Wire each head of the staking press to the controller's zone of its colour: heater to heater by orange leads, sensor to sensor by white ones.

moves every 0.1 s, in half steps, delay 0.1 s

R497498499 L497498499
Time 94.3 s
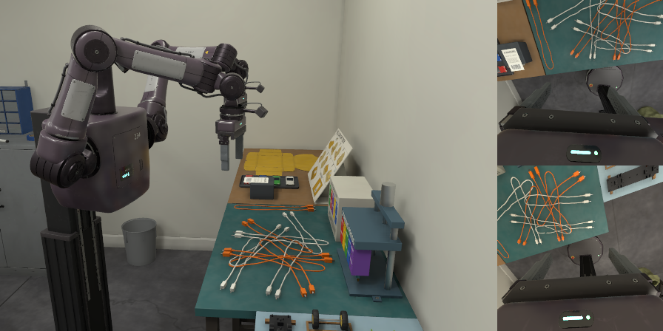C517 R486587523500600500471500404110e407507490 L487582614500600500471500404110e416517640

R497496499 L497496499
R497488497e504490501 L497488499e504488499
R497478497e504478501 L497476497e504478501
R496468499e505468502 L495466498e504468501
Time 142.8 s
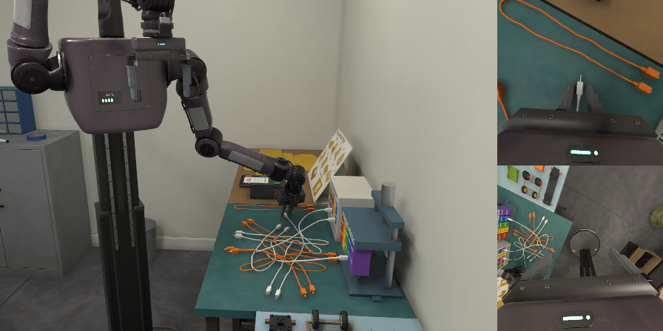C517 R448535479500600500411500455110e368455513 L537678639486591539594500533024e461593612

hold
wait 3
L498498501500500500476
hold
hold
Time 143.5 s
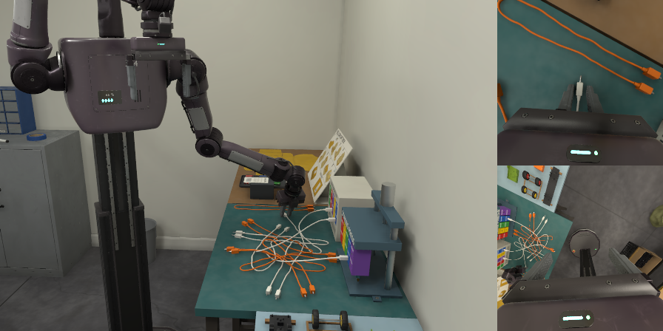C517 R448535479500600500411500455110e368455513 L537678640486591539594500533024e461593612

hold
hold
hold
L496494499
L497486499
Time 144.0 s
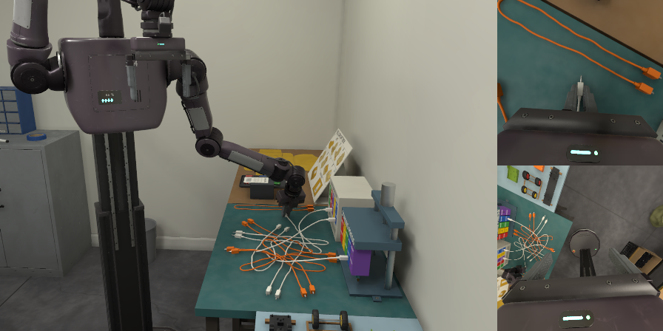C517 R448535479500600500411500455110e368455513 L537678639486591539594500533011e461593612

L499464496500502500500
L502432489
L505418473500510500500
L509422448500522500500
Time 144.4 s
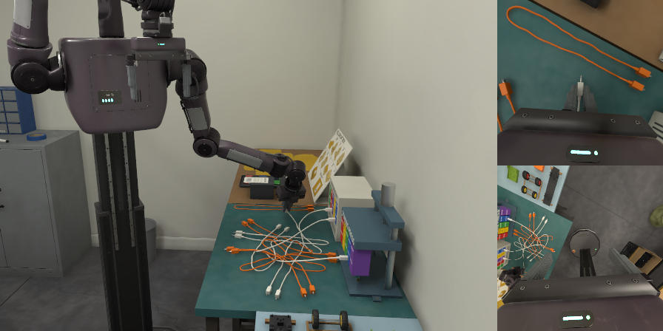C517 R448535479500600500411500455110e368455513 L537668637487591539595500532011e456593612

L512440423500534500500
L519462399500544500500
L522478385500550500500
L523486383500552500500
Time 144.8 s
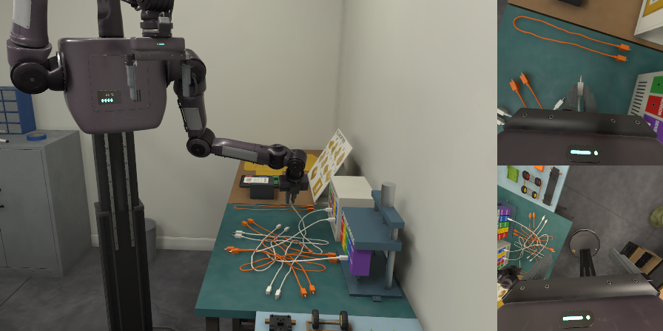C517 R448535479500600500411500455110e369455513 L541657618499591542600500504011e453593613

L523490381498554501500
L523490381498554501500
L523488381497552499500
L523488381498552501500
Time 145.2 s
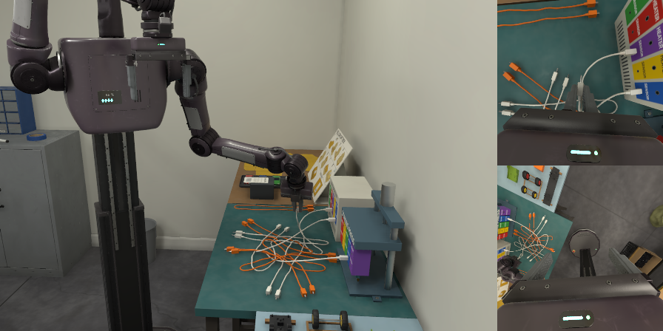C517 R448535479500600500411500455110e369455513 L545655595513591540595500468011e457592613

L523488381500554500500
L523488381500554500500e553498476
L523488381498552501500e555498469
L523488383498552501500e553496464
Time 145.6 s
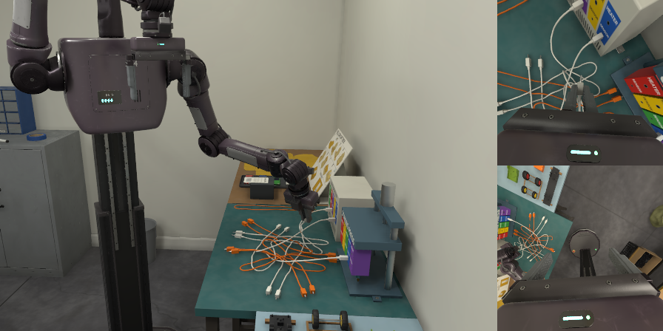C517 R448535479500600500411500455110e368455513 L550653569528591532574501433011e467592610

L521488382498554501500e551494460
L521486382498554501500
L523490381497554499500
L523498381497552499500
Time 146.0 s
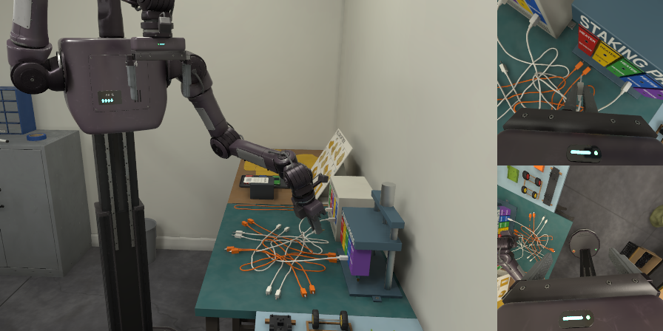C517 R448535479500600500411500455110e368455513 L555650542537591518541501409011e478591601

L520512386498550501500
L517526396498546501500
L515536420498536501500
L512540451498524501500
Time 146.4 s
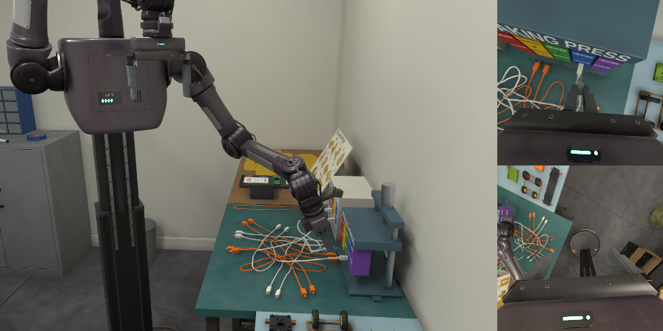C517 R448535479500600500411500455110e368455513 L560654517541591502505500400011e489587589

L509532478497512499500
L502518495
L498506501
L496500501500500500500
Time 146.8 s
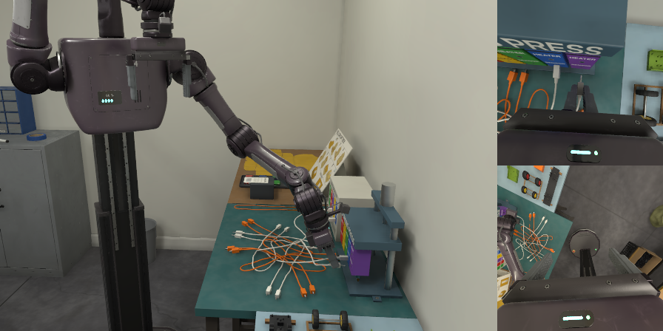C517 R448535479500600500411500455110e368455513 L562661510541591497493500400011e492585583

hold
hold
L498498501
hold
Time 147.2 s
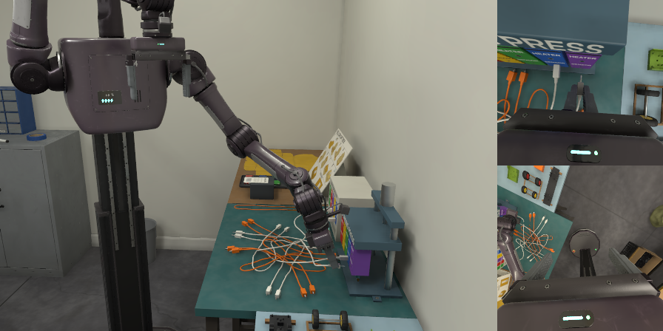C517 R448535479500600500411500455110e368455513 L562661510541591497493500400011e492585583

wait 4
L496496501
hold
hold
hold
L501498502
L503496503499500498500
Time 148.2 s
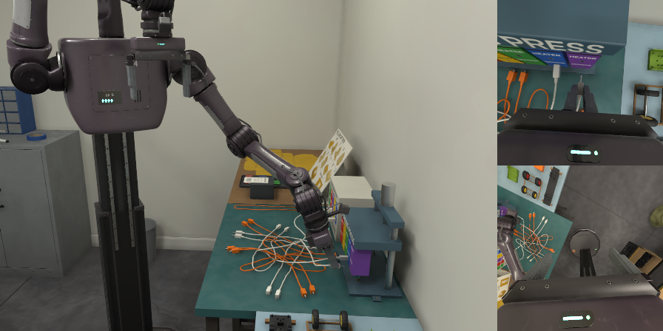C517 R448535479500600500411500455110e368455513 L562661510541591497493500400011e492585583

L507496502
L507496502e512490491
L509496501
L510498503
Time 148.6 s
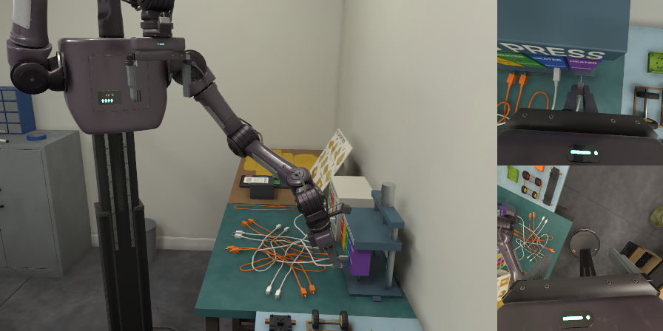C517 R448535479500600500411500455110e368455513 L564661510541591497493499400011e493584583

L511498500
L515496501501500497500
L517496500
L519496499
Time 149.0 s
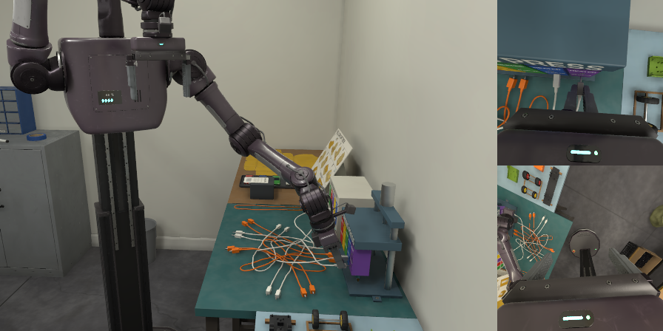C517 R448535479500600500411500455110e368455513 L567661510542591497493500400011e495582580

L522496501
L523496500
L530496500
L530496500
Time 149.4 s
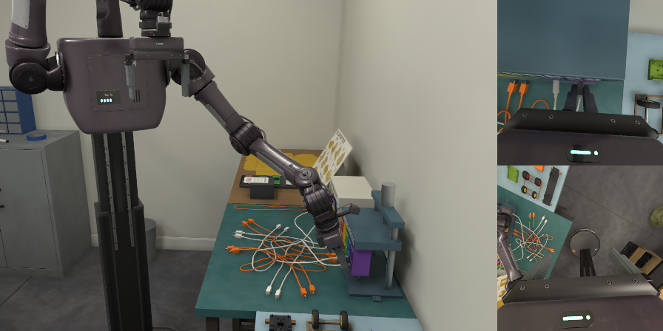C517 R447534479500600500411500455110e369455513 L570661510541591498492501400011e496581577

L532496499
hold
L522496501
L511496500
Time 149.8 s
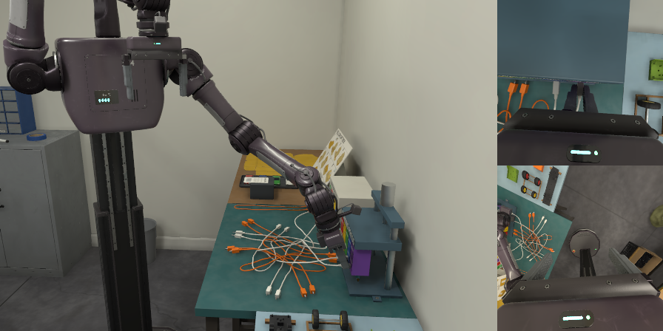C517 R446534479500600500411500455110e369455513 L570661510540592498492501400011e496581576

L503496501
L494496502
L492496503
hold
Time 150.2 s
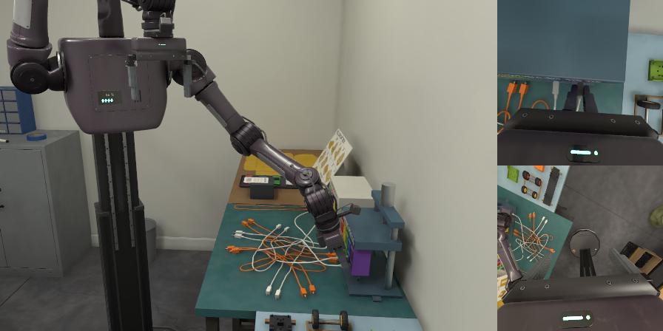C517 R449535479499600500411500455110e369455513 L570661510542591497493500400011e495582580

hold
hold
L494494502500500500515
hold
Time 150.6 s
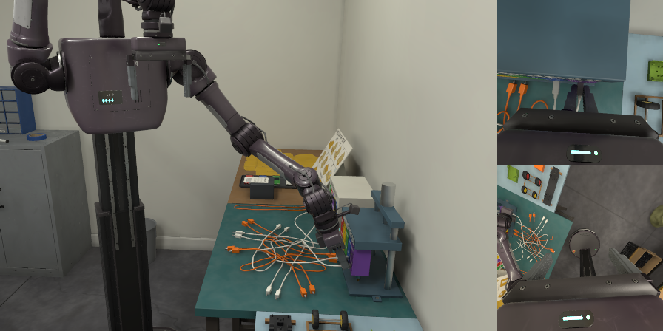C517 R448535479500600500411500455110e368454513 L570661510542591497493500400011e495582580

hold
hold
hold
L496498501
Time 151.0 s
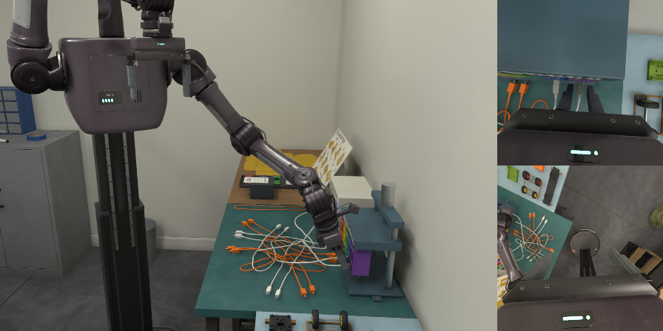C517 R447535479500600500411500455110e368454513 L569661510542591497493500400026e495582580

hold
L494492500
L488480502
L481464511
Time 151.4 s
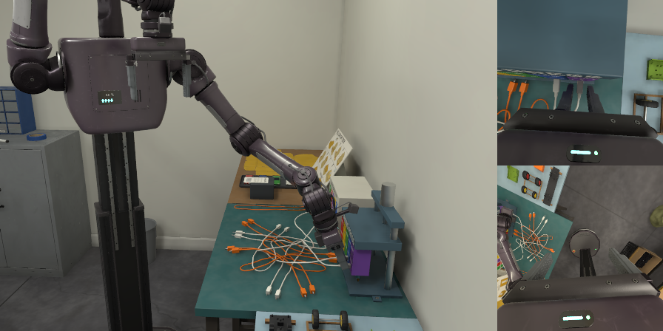C517 R448535479500600500411500455110e368455513 L568659510542591497493500400026e495582581

L474454522500504500500
L476466551501510502500
L479486582501518502500
L482502609499524504500e486490597
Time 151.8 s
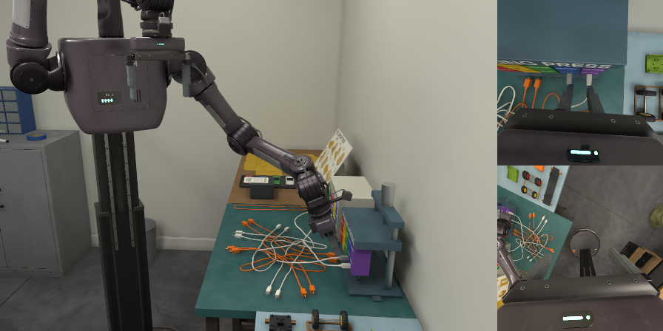C517 R447535479500600500411500455110e368454513 L564653518541591495487500401026e492584589

L484510625499526504500
L486512631501528504500
L485512627501528504500
L485512605501524504500
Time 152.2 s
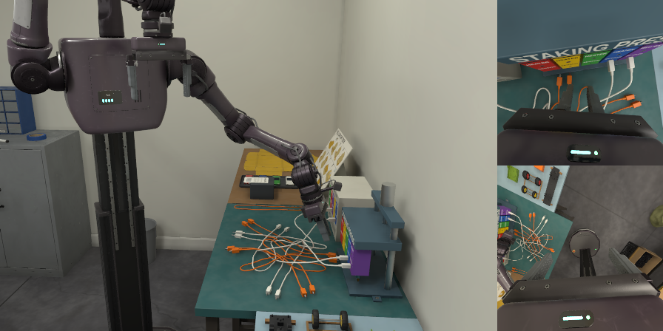C517 R448535479500600500411500455110e368455513 L562655548536592486465500406026e488577618

L489514581501518502500
L493510545501510502500
L496506518
L498502505502500499500
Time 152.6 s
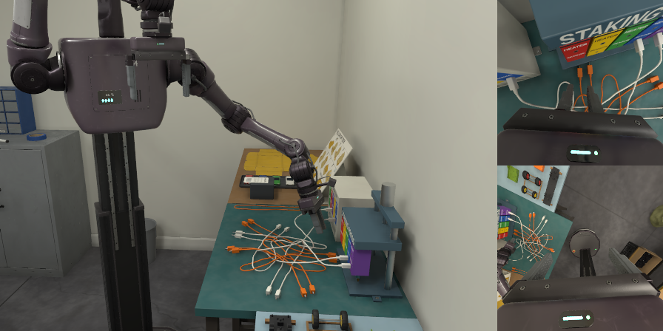C517 R448535479500600500411500455110e368455513 L560658560533593483456499410026e486574625

hold
hold
hold
hold
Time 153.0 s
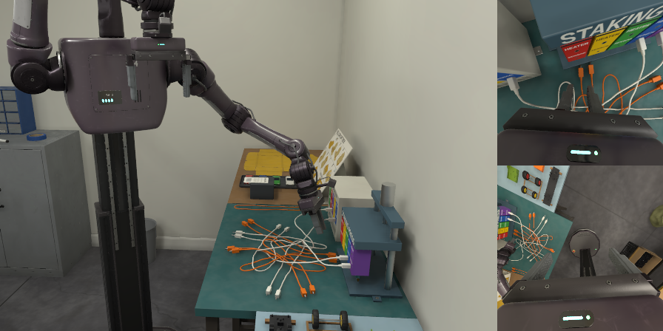C517 R448535479500600500411500455110e368455513 L560658560534593484457500410026e485573626

hold
hold
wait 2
L500504500499498498494
L503512497499494496500
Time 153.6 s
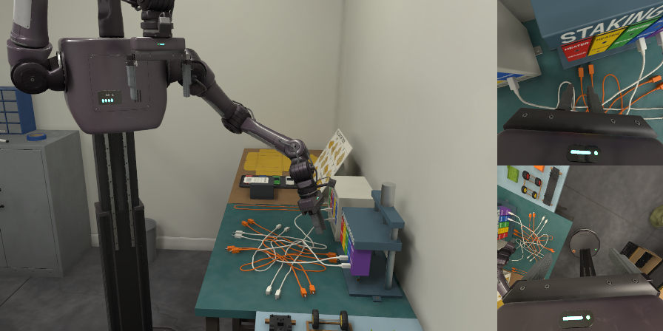C517 R448535479500600500411500455110e368455513 L561658560534593484457500410026e485574625

L509530490498488494500
L519548487498482494500
L522554485498486494500
L523554487499492496500
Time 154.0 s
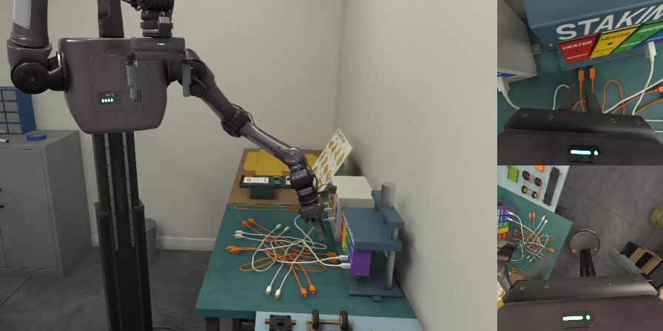C517 R448535479500600500411500455110e368455513 L564667557538591486466500406020e486578619

L521548492
L518538496
L510524498
L504510499
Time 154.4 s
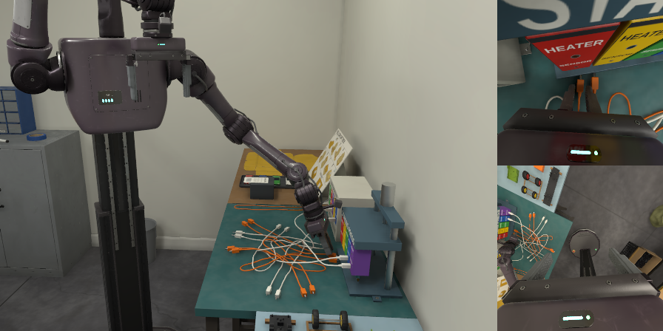C517 R448535479500600500411500455110e368455513 L568676556539591487468500405020e488581612

L498502501
hold
hold
L498498501
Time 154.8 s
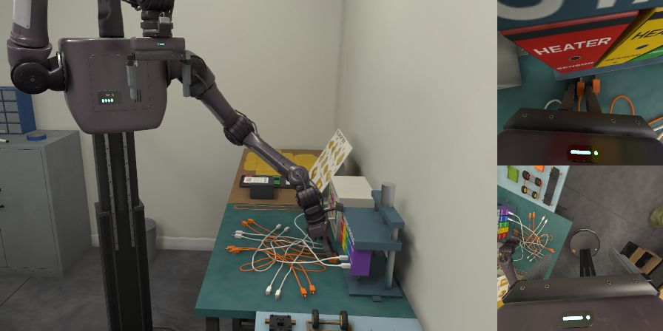C517 R448535479500600500411500455110e368455513 L569678555539591487468500405020e488581611

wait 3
L496496501500500500480
hold
L498498501
hold
hold
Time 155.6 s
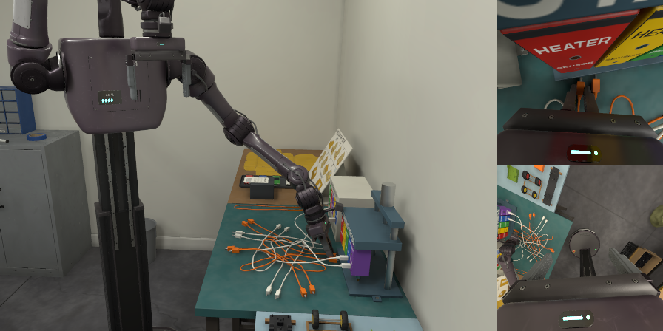C517 R448535479500600500411500455110e368455513 L569678555539591487468500405013e488581611

hold
L498494501
L496486499
L488464502
L475436507499498498500e493480545
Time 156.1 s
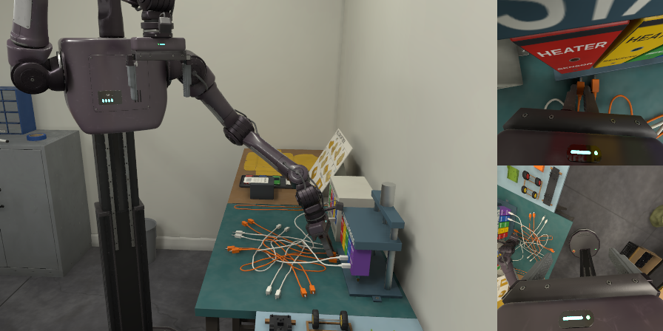C517 R448535479500600500411500455110e368455513 L569676555539591487468500405013e488581611

L466414523500496500500
L461406540500494500500
L466412559500488500500
L477424577500484500500
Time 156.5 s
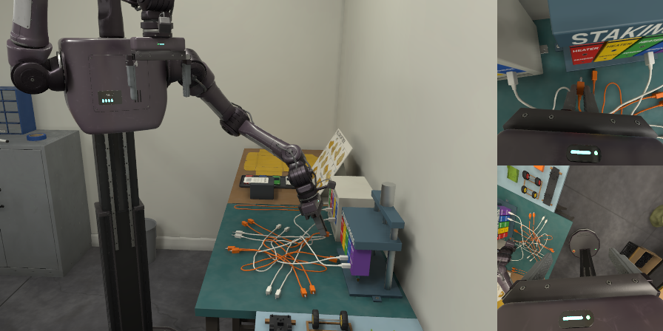C517 R447535479500600500411500455110e368455513 L561656563541591489473500404013e481574628

L491440586501482502500
L503458589501482502500
L514478584500482500500
L524496577500484500500
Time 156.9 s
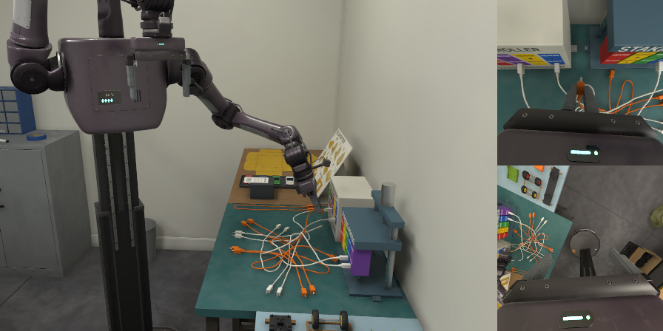C517 R448535479500600500411500455110e368455513 L562646582541591494486499401013e474571636

L526508561500488500500
L524518538502492499500
L517522517
L508514505
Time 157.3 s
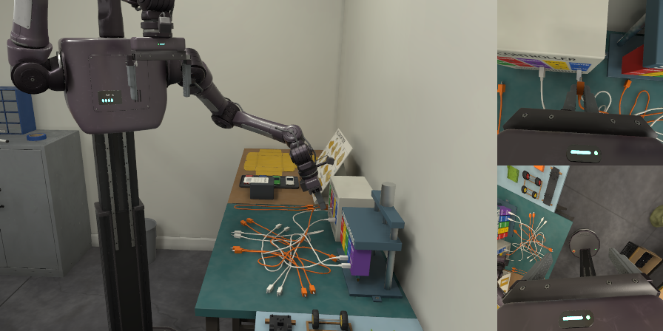C517 R448535479500600500411500455110e368455513 L567650591541591497493500400013e475571636

L499504503
L496500501
hold
hold
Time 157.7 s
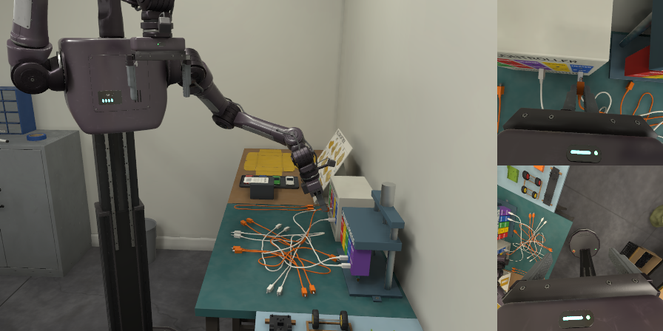C517 R448535479500600500411500455110e368455513 L568651591542591497493500400013e476571635

hold
hold
hold
hold
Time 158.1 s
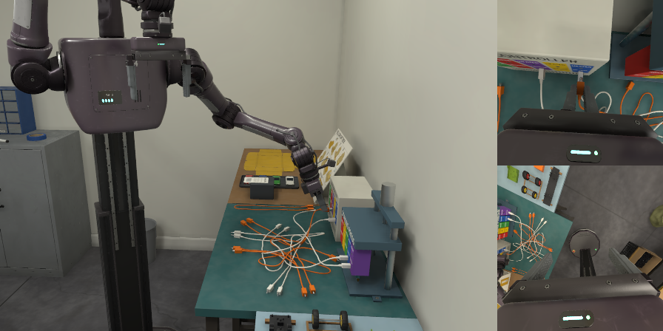C517 R448535479500600500411500455110e368455513 L568651591542591497493500400013e476571635

L500496500
L503496501499500498500
L507498502
L510498503e516496496
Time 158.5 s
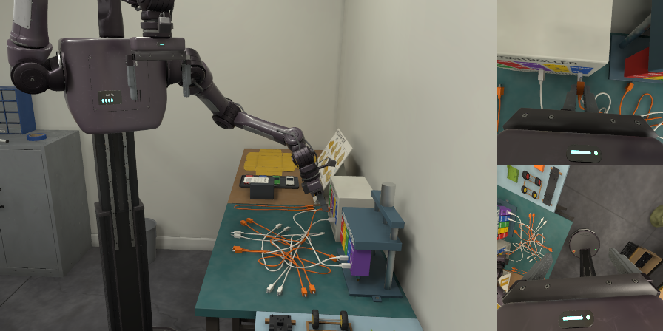C517 R448535479500600500411500455110e368455513 L569651591542591497493500400013e476571635

L511498502e518494496
L511498500
L511496500
L511496500
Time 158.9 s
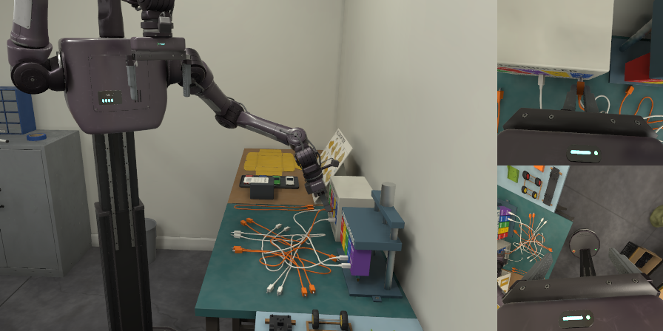C517 R448535479500600500411500455110e368455513 L572651591542591497493500400013e479570634

L513496500
L517496500
hold
L517496500499498496500
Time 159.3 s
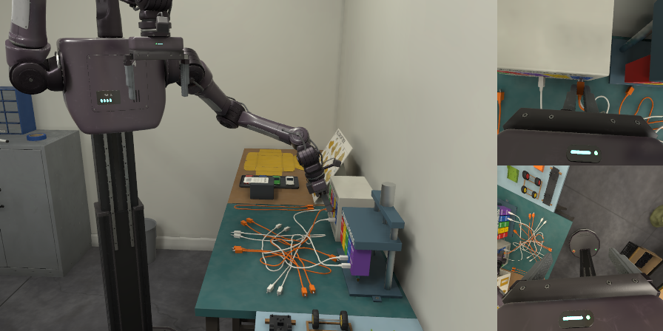C517 R447535479500600500411500455110e369455513 L573651591541591497492500400013e481570632

hold
L511498500
hold
L515498501
L521498499
